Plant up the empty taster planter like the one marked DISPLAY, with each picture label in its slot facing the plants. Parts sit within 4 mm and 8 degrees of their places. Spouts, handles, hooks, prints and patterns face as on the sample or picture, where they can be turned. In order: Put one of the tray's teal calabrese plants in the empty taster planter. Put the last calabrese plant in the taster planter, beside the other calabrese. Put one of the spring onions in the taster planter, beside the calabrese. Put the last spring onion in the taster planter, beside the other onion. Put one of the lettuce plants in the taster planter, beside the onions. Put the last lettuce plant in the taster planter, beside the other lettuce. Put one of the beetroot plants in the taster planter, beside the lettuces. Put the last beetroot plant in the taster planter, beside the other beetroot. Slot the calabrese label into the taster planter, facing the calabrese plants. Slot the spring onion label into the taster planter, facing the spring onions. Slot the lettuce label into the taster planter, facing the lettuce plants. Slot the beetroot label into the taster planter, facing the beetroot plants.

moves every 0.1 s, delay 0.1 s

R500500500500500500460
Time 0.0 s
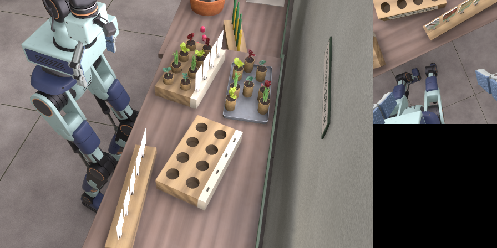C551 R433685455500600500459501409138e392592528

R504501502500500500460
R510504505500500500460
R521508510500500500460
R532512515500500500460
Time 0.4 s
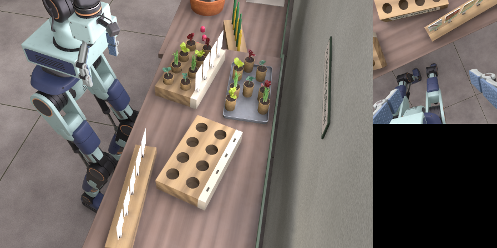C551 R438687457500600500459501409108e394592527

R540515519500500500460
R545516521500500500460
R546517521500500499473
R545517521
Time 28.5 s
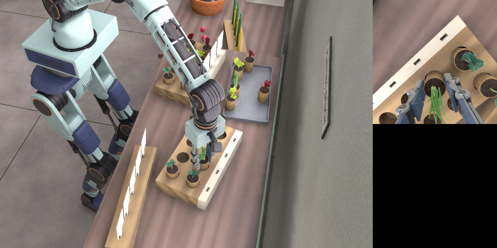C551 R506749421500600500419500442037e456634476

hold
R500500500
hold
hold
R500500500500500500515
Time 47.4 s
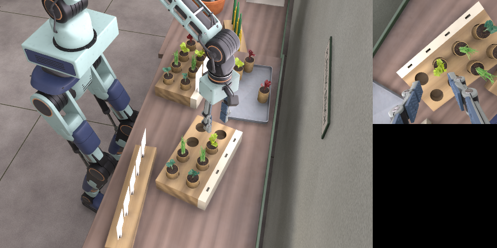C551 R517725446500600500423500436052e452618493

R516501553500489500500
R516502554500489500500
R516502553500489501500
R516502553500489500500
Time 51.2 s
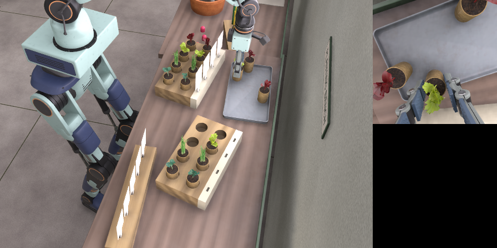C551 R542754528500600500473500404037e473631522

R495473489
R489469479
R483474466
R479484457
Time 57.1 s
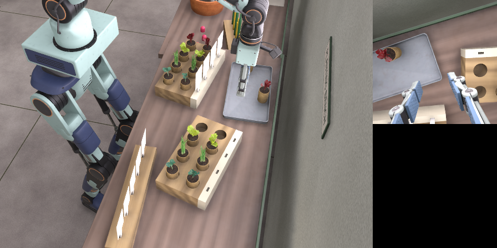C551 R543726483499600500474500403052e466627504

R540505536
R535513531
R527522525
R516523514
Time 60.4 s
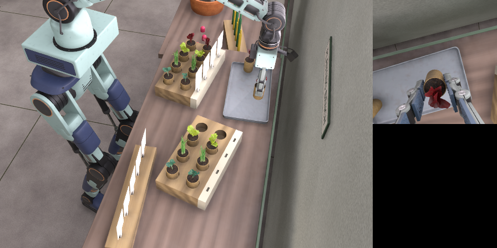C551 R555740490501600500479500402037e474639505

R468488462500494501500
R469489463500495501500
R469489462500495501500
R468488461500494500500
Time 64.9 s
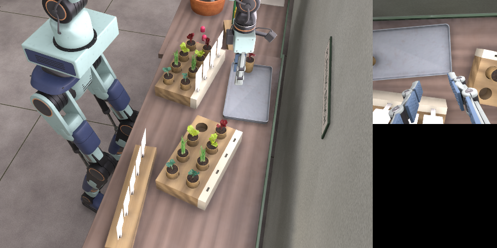C551 R538725497500600499499499400052e459618507

R519503552
R518503551
R518502551
R518503551
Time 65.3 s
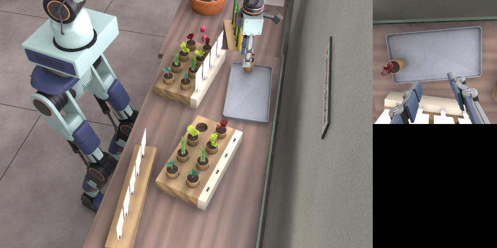C551 R545726516500600499499499400052e464622514

R518505550
R515514544
R512522534
R507524521
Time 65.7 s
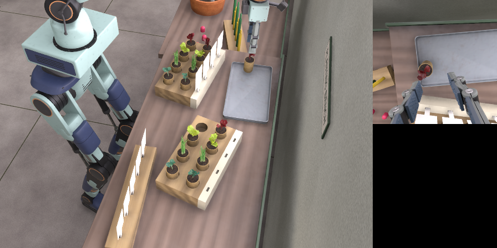C551 R553730536500600499499499400052e471629524

R503519509
R500510501
hold
R500500500
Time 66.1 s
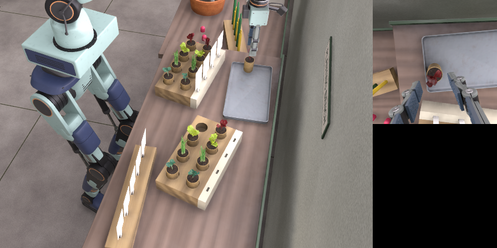C551 R554737540500600499499499400052e475634527

hold
R500502500
R500509500
R500518500
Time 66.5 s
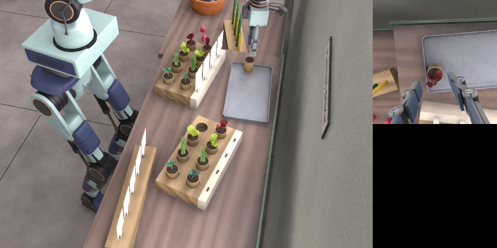C551 R554738540500600500499500400052e475634527

R500527500
R500531501
R500528501
R500522500
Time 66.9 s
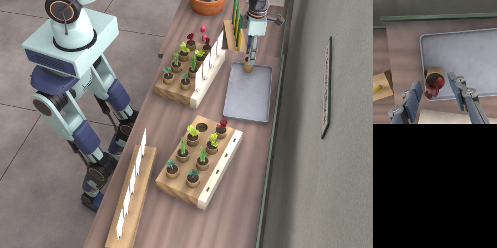C551 R554749540500600500499500400052e477639527

R500514499
R500507500
R500503500
hold
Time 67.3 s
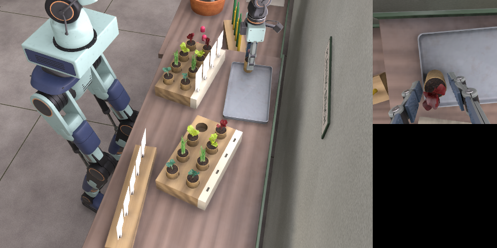C551 R554755540500600500499500400052e479642528

hold
R500500500500500500484
hold
hold
hold
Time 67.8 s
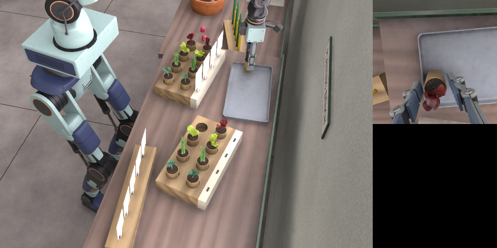C551 R554755540500600500499500400045e479642528

hold
hold
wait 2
R500492499
R499484497
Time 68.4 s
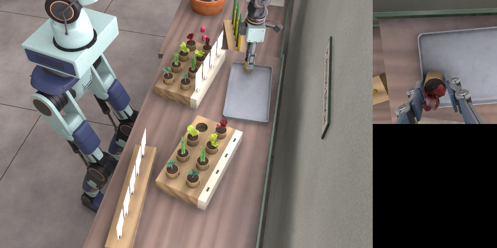C551 R554755540500600500499500400037e479642528

R494474489e490481489
R488469480
R482473467
R477484459
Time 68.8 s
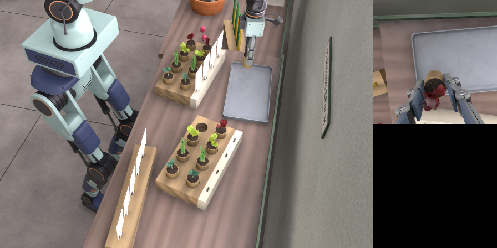C551 R550743534501600499499500400037e475634524

R475490455
R475491454
R474491454
R474491455
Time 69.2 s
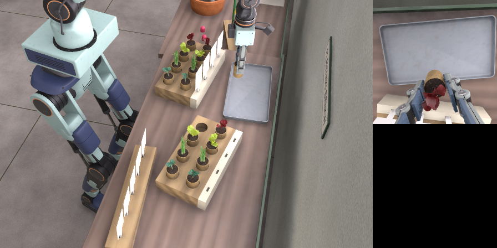C551 R538738512501600500499500400037e464621512

R474491454
R474491454500499501500
R474492454
R474491454
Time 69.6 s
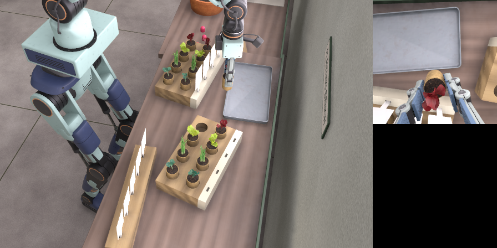C551 R526735492500600500500500400037e455615503

R474491453
R474491454
R474492454
R475495455
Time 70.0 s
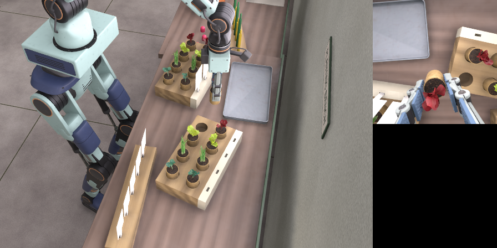C551 R516731475500600500500500400037e448612498

R479506462
R483516470
R490520483
R496516493
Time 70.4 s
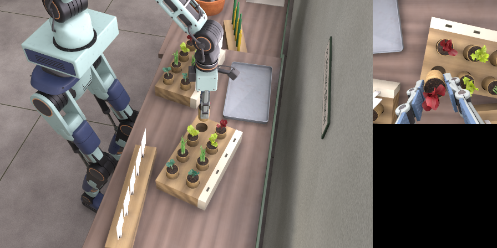C551 R507735460500600500500500400037e444612491

R500509499
R500503500
hold
hold
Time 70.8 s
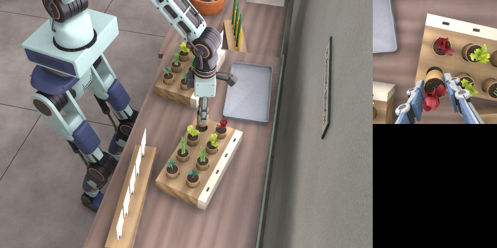C551 R506738459500600500500500400037e445614489

R500507500
R499515500
R499519501
R500518501
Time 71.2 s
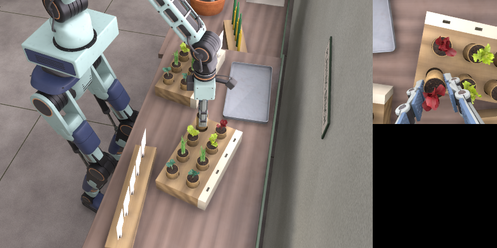C551 R506744459500600500500500400037e447616488

R500517500
R499517499
R499511500
R500505500
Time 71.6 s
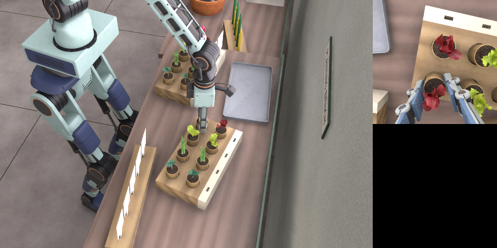C551 R506750459500600500500500400037e449619486

R501501500
R500501500
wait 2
R500501500500500500515
hold
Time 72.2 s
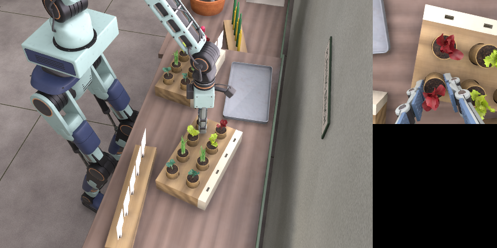C551 R506750459500600500500500400037e450620486

hold
hold
hold
hold
R500492500
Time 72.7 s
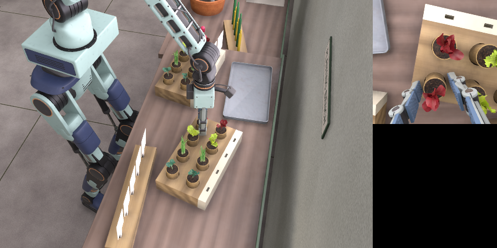C551 R506751459500600500500500400052e450620486

R500482500
R500467500
R499457498500501500500
R496451493500503500500
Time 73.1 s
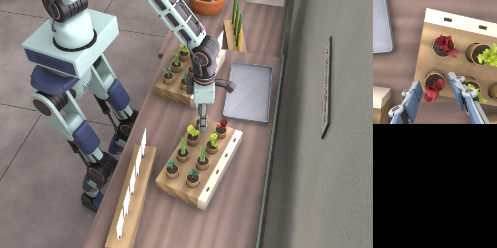C551 R506741459500600500499500400052e445614490

R492454487501507500500
R486466477501512500500
R481481468500517501500
R479491465500519501500
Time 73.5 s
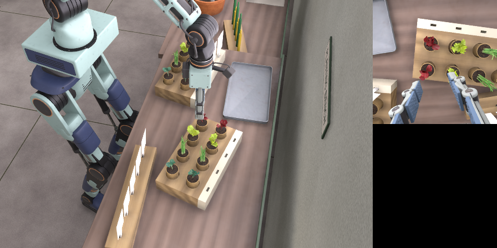C551 R501723452501600500486500401052e437608491

R479494464500519500500
R478496465500518500500
R478497465500518500500
R479497465500518500500
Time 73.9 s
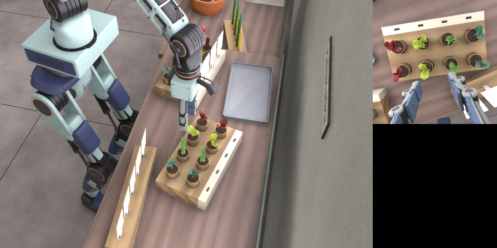C551 R493721439500600500462500408052e435609488

R478497465500519501500
R479497466500518500500
R478497464499519500479
R478496464499519500500
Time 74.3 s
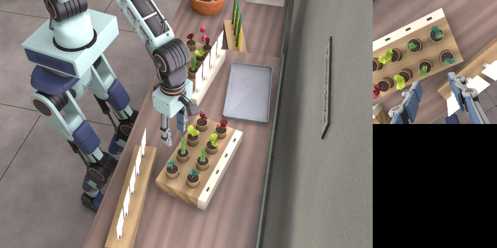C551 R484720424500600500438501422052e433611483

R479497466500518500500
R479497466500518500500
R478497464499519500500
R479497465499519500500
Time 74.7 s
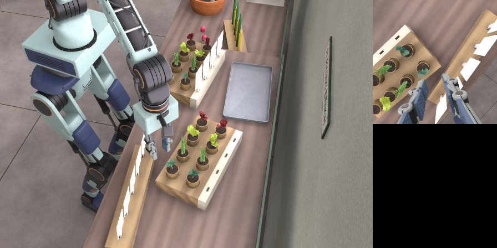C551 R473718407501600500416501446031e432615475

R478497465500518500500
R479497466500518500500
R478497465500519501500
R479497466499518500500
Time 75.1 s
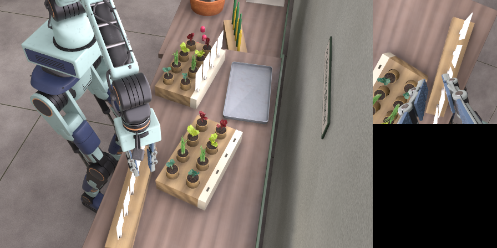C551 R463716392500600500404500471031e431622467

R479497466499518500500
R478497465499519500500
R480501466500518500500
R481510469500516500500
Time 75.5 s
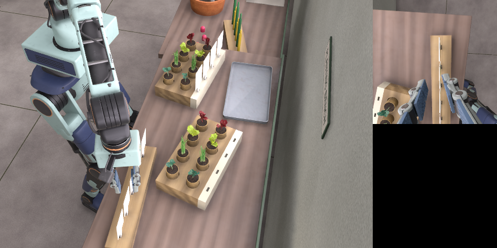C551 R453715376500600500400500499031e429632458

R484518474499514500500
R490520484499509500500
R496518493
R500510498
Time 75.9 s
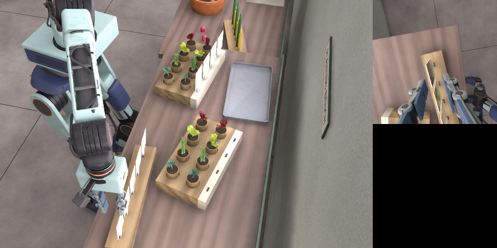C551 R447722367500600500401500517031e427641451

R500503499
hold
hold
R501508500
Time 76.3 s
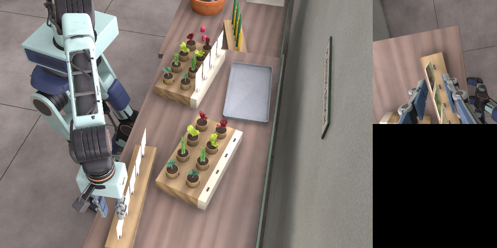C551 R447724367500600500401500516031e427641451

R502516500500501500500
R501522500
R501522500500500500500
R500516500
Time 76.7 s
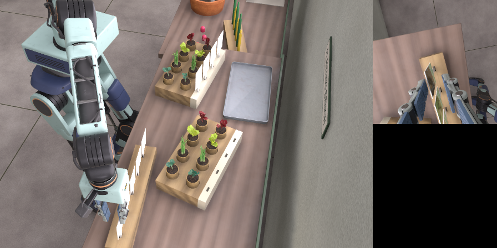C551 R448731367500600500402500517031e428643450

R500511500
R500506500
hold
hold
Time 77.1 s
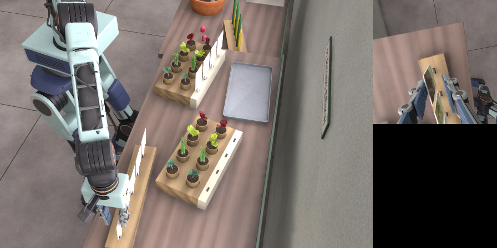C551 R448735367500600500401500517031e428645450

R500499500500500500469
hold
R500500500
hold
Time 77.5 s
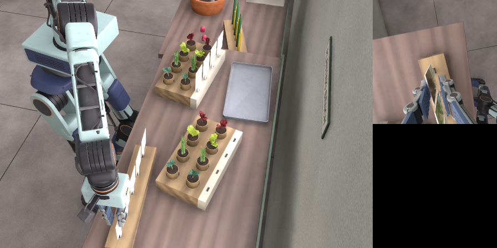C551 R448735367500600500401500517012e428645450

hold
hold
hold
hold
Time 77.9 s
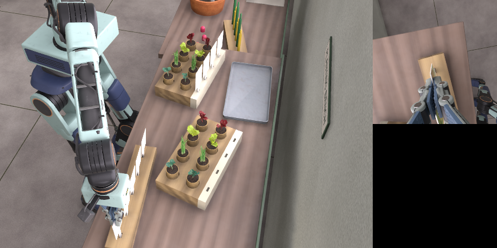C551 R448735367500600500401500517000e428645450

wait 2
R500493500
R500485500
R501475500
R504469500
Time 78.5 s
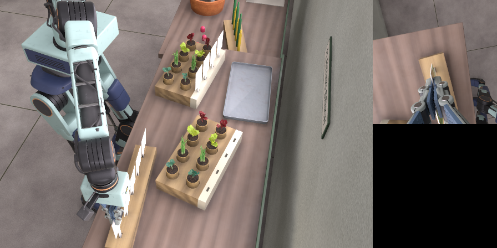C551 R448731367500600500401500517000e428643451

R517466499500502500500
R530470500500504500500
R541481507500505500500
R546490515500506500500
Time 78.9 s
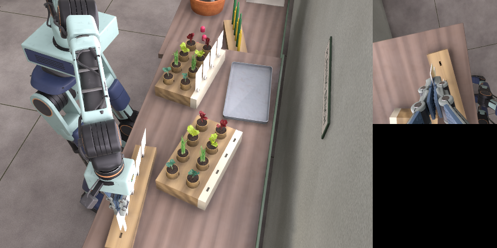C551 R457717367500600500402500521000e432646451

R546494523500506500500
R544495528500506500500
R542494531500506500500
R541494532500506499500
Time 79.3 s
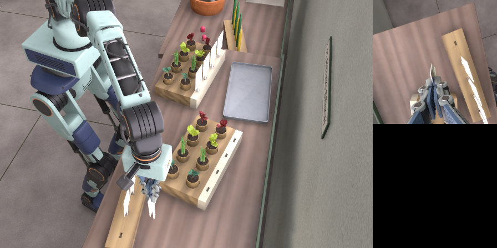C551 R474715375500600500404500529000e439644456

R541494532500506499500
R541495532501507500500
R542496531501507500500
R540499529500506500500
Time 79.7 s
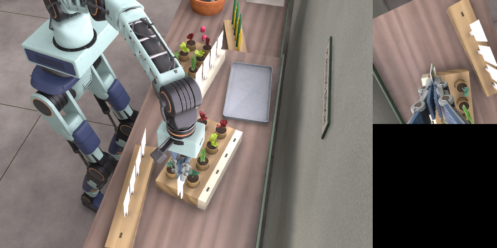C551 R492712389500600500407500538000e448639464

R534508526500505499500
R526518519500504499500
R514520510
R506516504
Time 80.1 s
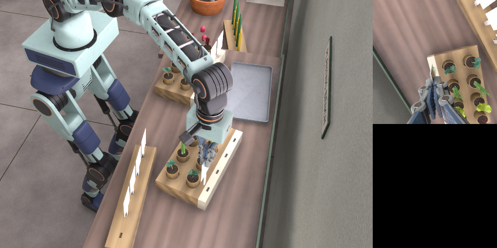C551 R507716399500600499411500545000e455641470

R501509501500500500500
hold
hold
hold
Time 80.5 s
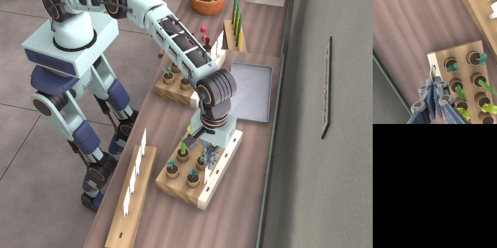C551 R509720400500600500411500546000e456642470

R501505500
R501512500501501500500
R501516500
R501515499
R501516499
